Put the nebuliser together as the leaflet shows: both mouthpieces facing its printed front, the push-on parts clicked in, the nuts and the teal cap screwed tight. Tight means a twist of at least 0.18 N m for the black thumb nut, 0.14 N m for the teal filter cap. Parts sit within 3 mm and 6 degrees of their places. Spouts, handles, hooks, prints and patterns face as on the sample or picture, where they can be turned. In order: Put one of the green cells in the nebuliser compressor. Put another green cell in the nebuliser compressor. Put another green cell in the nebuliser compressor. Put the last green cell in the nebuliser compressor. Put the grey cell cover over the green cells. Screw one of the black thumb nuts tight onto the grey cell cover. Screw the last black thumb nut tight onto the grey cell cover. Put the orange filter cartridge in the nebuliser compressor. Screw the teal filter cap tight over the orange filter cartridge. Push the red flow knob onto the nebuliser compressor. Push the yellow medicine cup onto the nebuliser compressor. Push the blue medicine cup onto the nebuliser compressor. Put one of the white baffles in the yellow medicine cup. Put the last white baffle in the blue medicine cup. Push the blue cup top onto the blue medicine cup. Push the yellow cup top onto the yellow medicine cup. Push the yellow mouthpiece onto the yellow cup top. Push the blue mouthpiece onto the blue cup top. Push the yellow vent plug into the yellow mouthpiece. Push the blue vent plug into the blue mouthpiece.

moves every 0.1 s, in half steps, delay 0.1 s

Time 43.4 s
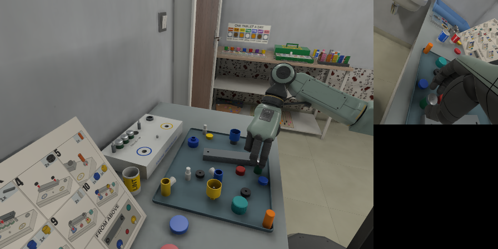C529 R564607394500600500445500416035t520529648i531583650m508583650r486548579e647563376

hold
R500502500
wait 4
R499500498
hold
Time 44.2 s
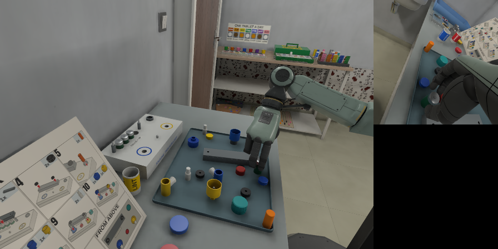C529 R564608394500600500445500416035t520529648i531583650m508583650r486548579e647563376

hold
hold
R501498502500498500500t500503500i500495500m500496500
R501498502500496500500t500504500i500494500m500495500
R501500502500500500500t500504500i500494500m500495500
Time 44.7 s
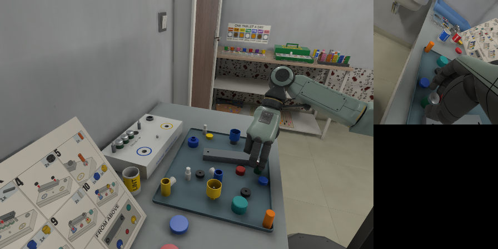C529 R564608394500600500446500416029t520531648i531579650m508580650r486548579e647563376

R500500500500506500500t500504500i500494500m500495500
R500500500500504500500t500503500i500494500m500495500
R500500500500498500500t500503501i500493500m500495500
R500500500t500504500i500498499m500495500
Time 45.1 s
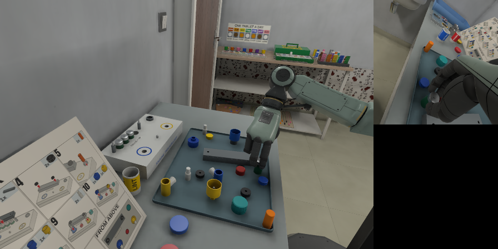C529 R564608394500600500445500417020t520534649i531573651m508575650r486548579e647563376

Rt500499500m500495500
Rt500504499i499496499m500499499
Rt500509498i499493499m500498498r500500498
R500498500t500511497m500498498r500500496
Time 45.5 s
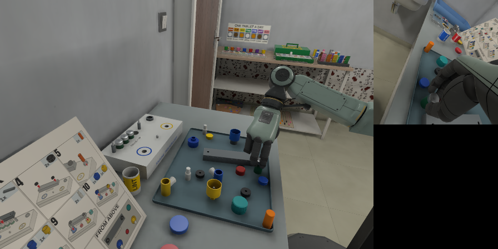C529 R564608394500600500445500416019t520534649i531571650m508573650r486548579e647563376

R498480501500502500500m500496499
R492458502500506500500m500496498r500500497
R469448509500514500500t502509498i499494498m500495498r500500497
R443448518500522500500t502510498r500500497
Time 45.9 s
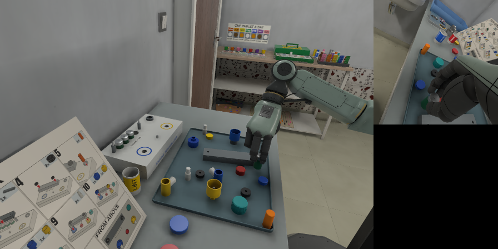C529 R563602395500600500442500418017t519536648i531571651m508573650r486549575e647563376

R415458528500532500500t502511498i498493498m500495498r500501497
R394472535500540500500t502513497m500494498r500501497
R382480538500546500500r500501497
R380484539501550502500r500501497
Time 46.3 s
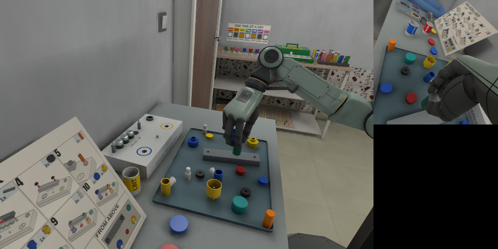C529 R539593402501600500420501440017t519536649i531571651m508573650r486550570e631562385

R380484539501554502500
R382484538501554502500
R382486537501554504500r500502499
R382486537503556503500
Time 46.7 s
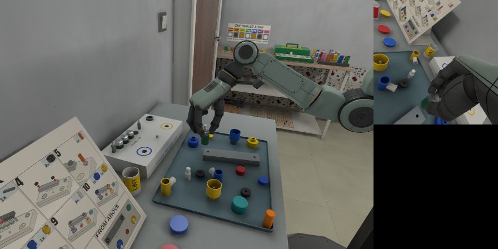C529 R513590410501600499403501476017t520536649i531571651m508573650r486551568e616558390

R382486538503556503500
R382486538503554503500
R384486538501552504500
R384486538501550502500
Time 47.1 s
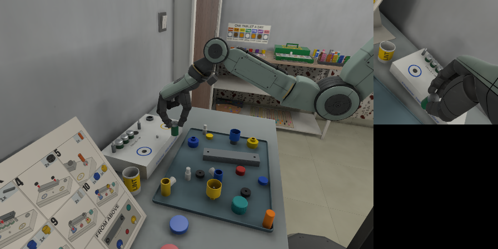C529 R490587418501600499401501512017t520536649i531571651m508573650r486552568e602553393

R395488534503544501500
R409490530503536503500
R420496525503530503500
R434508523503524501500
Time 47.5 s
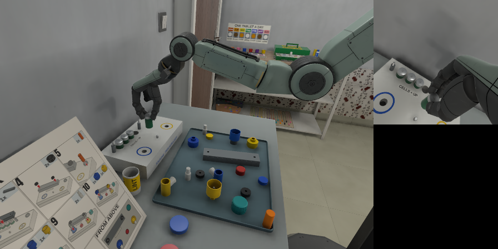C529 R466585425500600499410501544017t520536649i531571651m508573650r486552568e578537395

R445518519503518501500
R459528515503514501500
R477538507503510501500
R494536502503506501500
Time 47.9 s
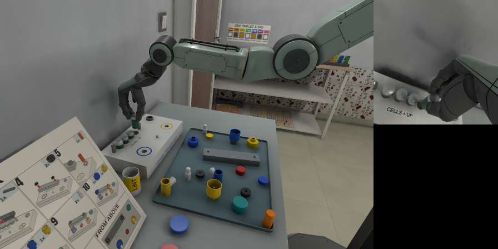C529 R457590428501600499415501553017t520536649i531571651m508573650r486552568e569528396

R503520501
R503506501
hold
hold
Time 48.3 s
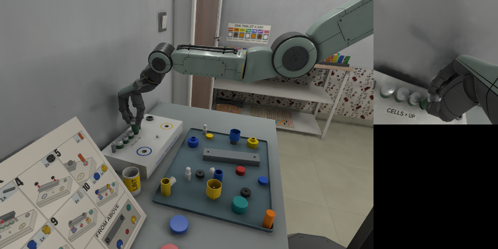C529 R457593428500600500416500555017t520536649i531571651m508573650r486552568e568526396

hold
R499500498
R497502499
R497502499
R497504499
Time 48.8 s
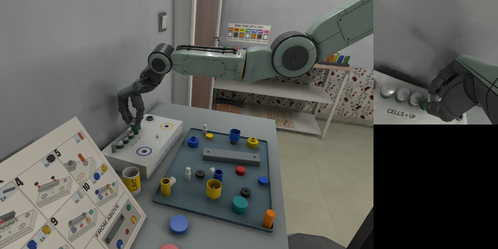C529 R456594428500600500416500555017t520536649i531571651m508573650r486552568e568526396

R499508498
R500512500
R500516500
R500518500
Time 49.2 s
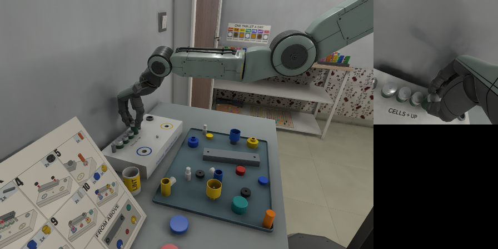C529 R456596428500600500416500555017t520536649i531571651m508573650r486552568e567525396

R500518500
R500516500
R500514500
R500510500
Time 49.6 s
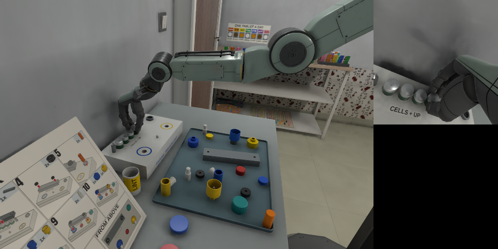C529 R456600428500600500416500555017t520536649i531571651m508573650r486552568e566524396

hold
hold
hold
R500500500500498500500t501506499i500496499m499497499
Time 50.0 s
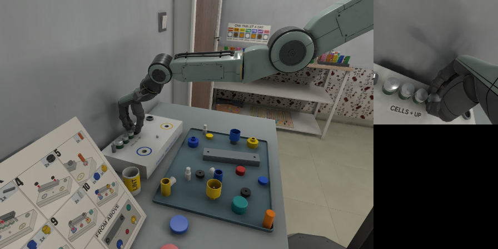C529 R456601428500600500416500555017t520536649i531571651m508573650r486552568e565523396

R500500500500496500500t501500500i500499500m500499500
Rt500499500i500501500m500501500
R500500500500498500500
Rt500500499i500501500m500502500
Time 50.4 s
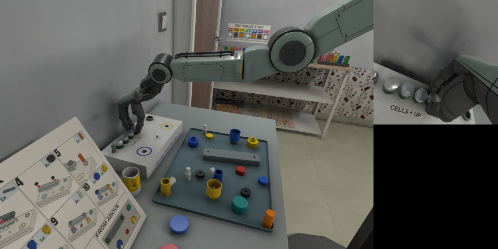C529 R456601428500600500415500553020t520533649i531572651m508574650r486552568e566523397

Rt500499500i500502500
Rt500495500i499506500m500506500r500500501
Rt500493500i499511499m500508500r500498505
Rt500495500r500499506
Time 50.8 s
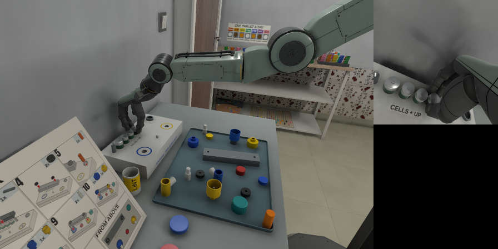C529 R456601428500600500415500553027t520531649i531576651m508578650r486552568e566523397

R500496500t500502500i500501500m500499500r500499506
R500480500t500501500i500501500m500501500r500499506
R502462499t500497500i500504500m500504500r500498505
R515454495500504500500t500492500i500509500m500509500r500498504
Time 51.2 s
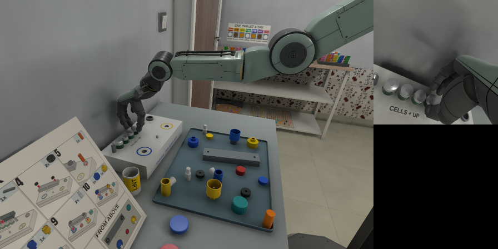C529 R456598428500600500415500553033t520529649i530581650m508581650r486550577e566524396

R529456493500510500500t500490500i500510500m500510500
R543464491499512498500t500494500
R557478487499514498500
R571494485500516500500
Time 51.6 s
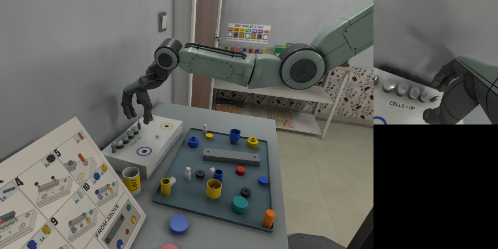C529 R463589426500600500419500559053t519520649i530592650m508592650r486548579e573533394

R579502484500518500500
R595506481499524498500
R610512477499530496500
R620516474499534498500
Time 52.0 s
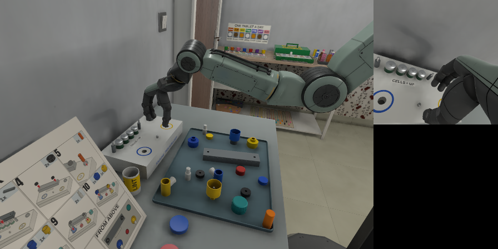C529 R486590422499600500432499573054t519520649i530592650m508592650r486548579e593549387

R622514475499536498500
R624516474499540496500
R621516473499542496500
R608514477501546496500
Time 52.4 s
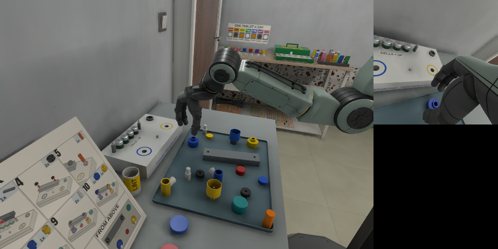C529 R509592417499600500453500588054t519520649i530592650m508592650r486548579e608556383

R593512482501552496500
R586512482499552498500
R586512482499550498500
R583516483499544496500
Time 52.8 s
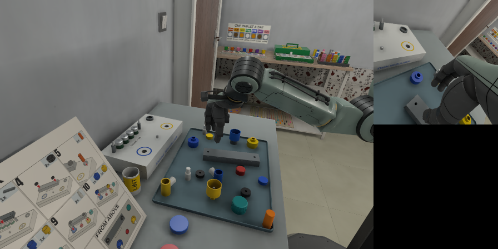C529 R530595412498600500488500599054t519520649i530592650m508592650r486548579e621560379

R572520484499536496500
R549528489501526497500
R526534496501514497500
R510526499499506498500
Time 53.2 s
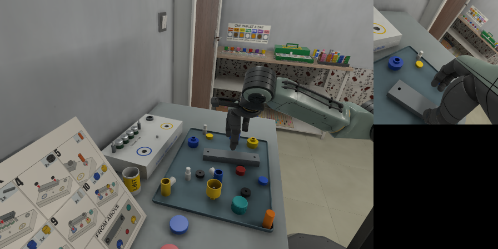C529 R544600410499600501512500599054t519520649i530592650m508592650r486548579e629562378

hold
R500500500499500498500
hold
R500502500
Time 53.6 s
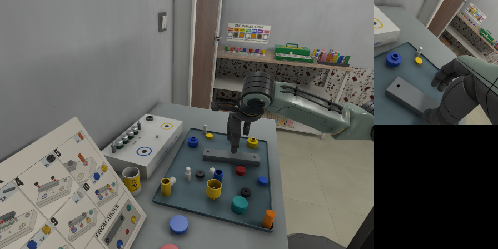C529 R544601410500600500513500599054t519520649i530592650m508592650r486548579e628562378

R500512500
R498522501
R498530501
R497536499
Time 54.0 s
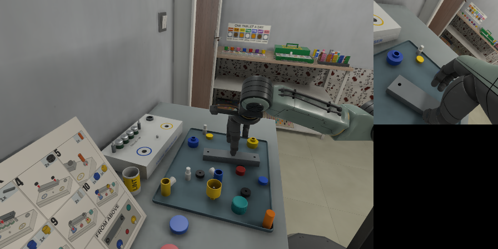C529 R544606410500600500513500599054t519520649i530592650m508592650r486548579e629562378

R499536498
R500532500
R500526500
R500518500
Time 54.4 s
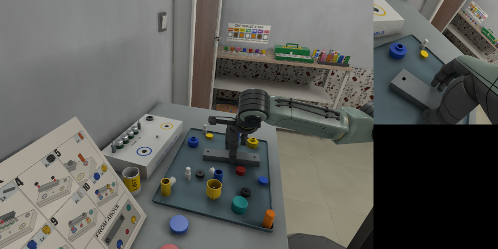C529 R544613410500600500513500599054t519520649i530592650m508592650r486548579e630562378

R500510500
R500504500
hold
hold
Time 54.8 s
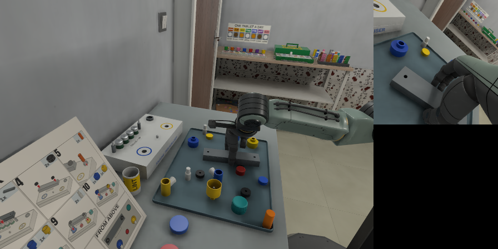C529 R544614410500600500513500599054t519520649i530592650m508592650r486548579e630562378

R500498500500502500500t500504500i500498500m500498500
R500498500500504500500t500507500i500495500m500494500
R500500500500502500500t500507500i500495500
R500500500500498500500t500505500i500494500m500494500
Rt500500499i500494500m500494500
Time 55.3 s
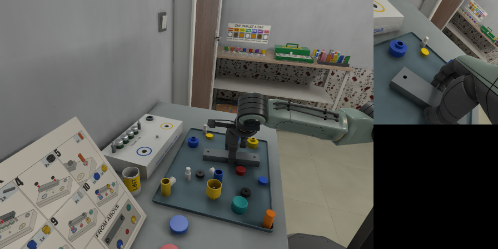C529 R544614410500600500515500599043t520525649i530588650m508588650r486548579e629562378

R500500500500498500500t500499500i500498500m500499500
Rt500507499i500498499m500498499
Rt501515498i500497499m500497498r500500497
R500496500t501518496i499494498m500493497r500500496
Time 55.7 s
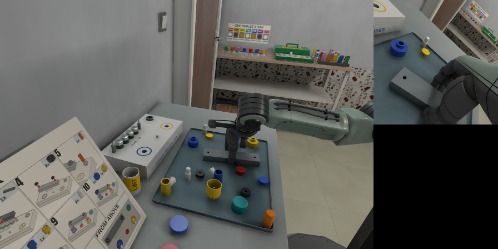C529 R544614410500600500513500599041t520526649i531585650m508586650r486548579e630562378

R500478500500498500500t501516497
R496458501500494500500i499492499m499491498r500500497
R482442501500486500500r500500497
R461432504500478500500r500500497
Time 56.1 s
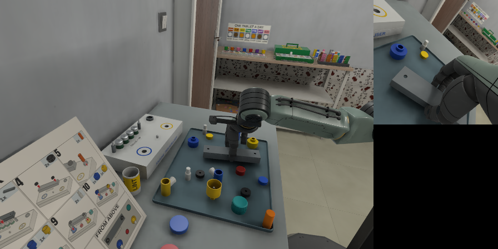C529 R543608410500600500510500600039t520528649i530586650m508586650r486548575e629562378

R431436507500468500500r500501497
R406446508500460500500r500501497
R390460509500454500500
R384472511500450500500r500501497
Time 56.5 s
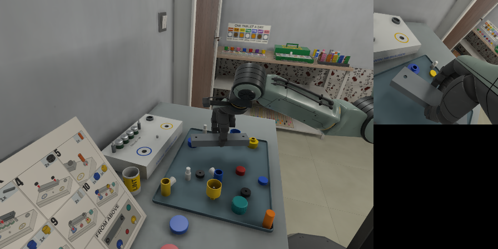C529 R529596411500600500488500599039t520527649i530585650m508585650r486549571e620560379

R384480511501446502500
R384484511499446503500
R386486510499448503500r500502499
R384486511501448504500
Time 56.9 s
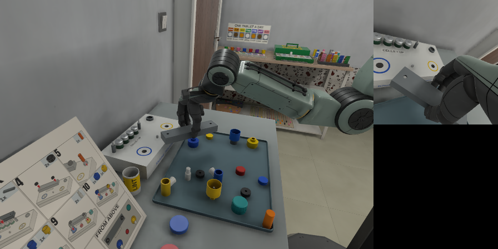C529 R504591413501600500450501587039t520527649i530585650m508585650r486550568e605555381

R381486509499446504500
R381484509499448503500
R390484509499454503500
R400486510499462504500
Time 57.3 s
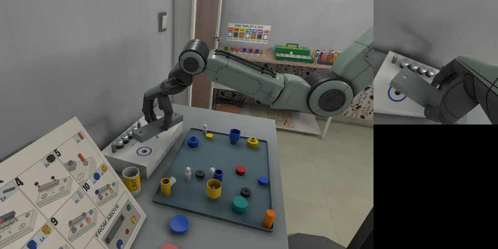C529 R475587415502600500418501557039t520527649i530585650m508585650r486552568e583542389

R413492508499470504500
R425498507499476503500
R439504504499480503500
R461520504499488504500
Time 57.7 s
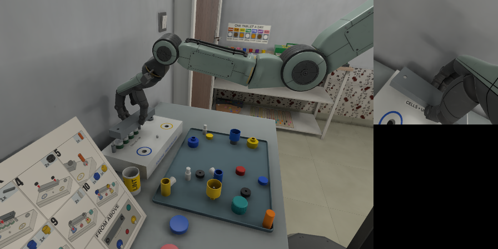C529 R458586417501600500408501539039t520527649i530585650m508585650r486552568e571531392

R482528501501494502500
R496520499
hold
hold
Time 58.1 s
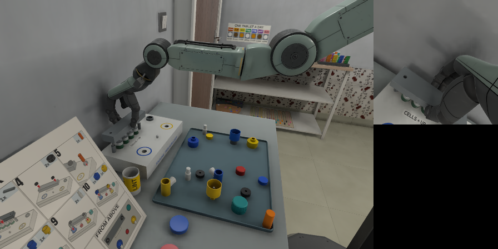C529 R452590417501600500406501533039t520527649i530585650m508585650r486552568e566524394

hold
R502506499
R502512499
R502516499
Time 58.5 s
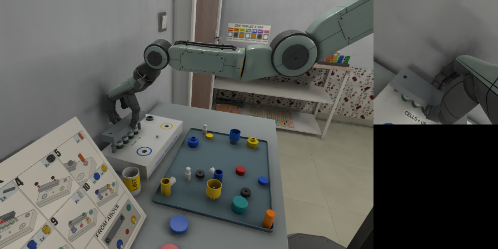C529 R453590417500600500406500533039t520527649i530585650m508585650r486552568e566525394

R500516500
R500522500
R500526500
R502526499
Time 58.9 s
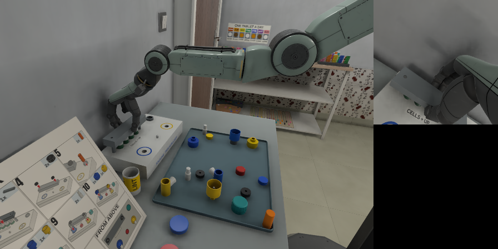C529 R453595417500600500406500533039t520527649i530585650m508585650r486552568e566524394

R502522499
R500518500
R500514500501500502500
hold
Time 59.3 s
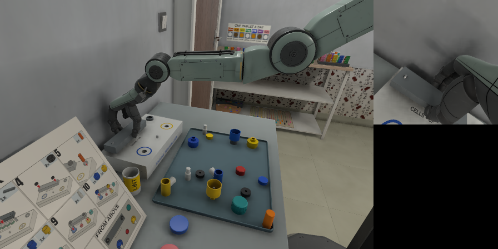C529 R453600417500600500406500533039t520527649i530585650m508585650r486552568e565523394

R500502500
hold
hold
Rt500512498i500494499m500494499
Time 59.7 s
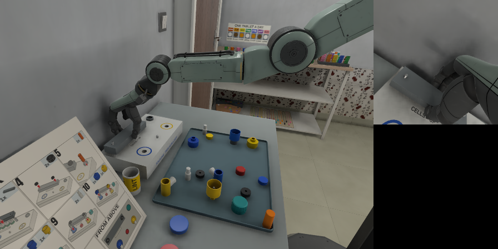C529 R453600417500600500406500533039t520527649i530585650m508585650r486552568e565523394

R500500500t500504499i500498499m500498499
Rt500499500i500501500m500501500
hold
Ri500501500m500501500
Rt500499500i500501500m500501500
Rt500497500i500503500m500503500
Rt500494500i500505500m500505500r500498503
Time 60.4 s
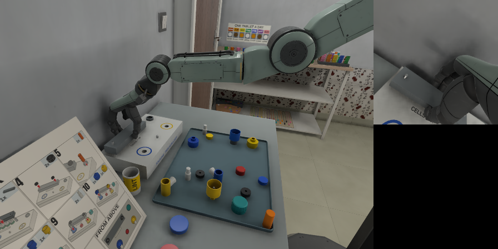C529 R453600417500600500406500533043t519525649i530587650m508587650r486552568e565523394

Rt500495500r500497507
Rt500498500r500497508
R500492500r500499507
R502474499r500500505
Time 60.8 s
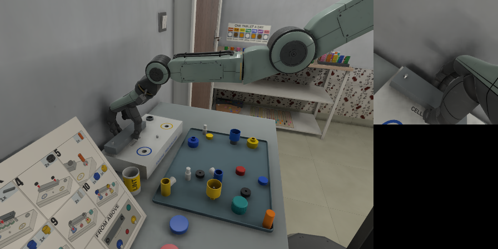C529 R453600417500600500406500533053t519520649i531592650m508592650r486549575e565523394

R505462496r500500503
R522468489500506500500r500500502
R538476482500512500500
R551486476499514498500
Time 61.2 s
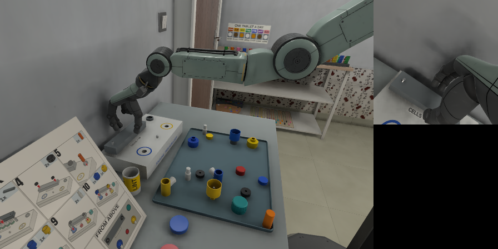C529 R456593416499600500407499536053t519520649i531592650m508592650r486549579e572532392

R560494471499518498500
R569504466499522498500
R580508461499528498500
R597510453499536498500
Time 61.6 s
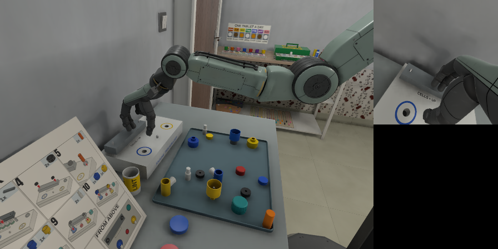C529 R468592410500600500412500547053t519520649i531592650m508592650r486549579e582541387

R607510448499542498500
R611510447499544498500
R611512447501544497500
R607512448501540497500
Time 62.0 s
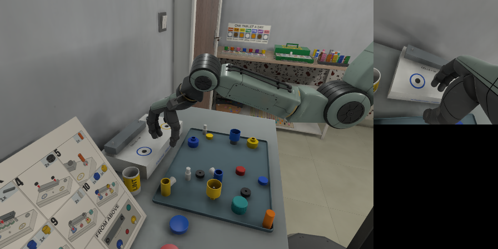C529 R493594398499600500433499574053t519520649i531592650m508592650r486549579e604555377

R597514453499534496500
R582516460499526496500
R560522471499518498500
R535532483499510498500
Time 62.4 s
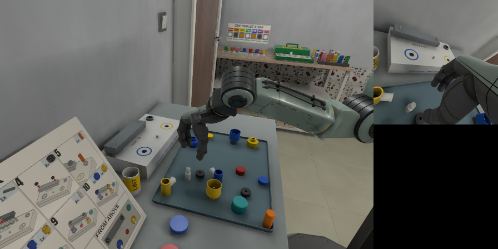C529 R513597389499600500452499588053t519520649i531592650m508592650r486549579e616559374

R515532493499504496500
R504518499
hold
hold
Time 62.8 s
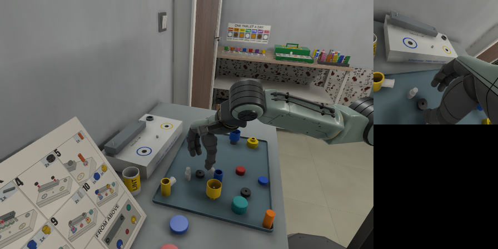C529 R516602387500600500455500589053t519520649i531592650m508592650r486549579e618559374

hold
R500512500t500503500i500496500m500496500
R499526498500502500500t500505500i500495500m500494500
R499536498t500505500i500495500
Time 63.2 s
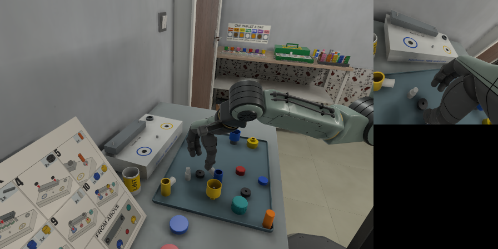C529 R516603387500600500455500589051t519521649i531591650m508591650r486549579e618559374

R498538501t500505500i500495500m500495500
R500538500t500501500i500499500m500498500
R500534500t500506499i500496499m500496499r500500499
R500528500t500502500i500499500m500499500r500499500
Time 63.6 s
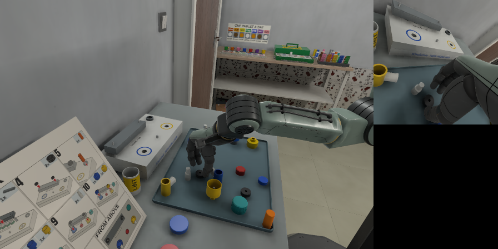C529 R516611387500600500455500589039t519526649i530585650m508585650r486549579e618560374

R500520500t500504499i500497500m500497499
R500510500t500499500i500501500m500501500r500500501
hold
R500500500i500501500
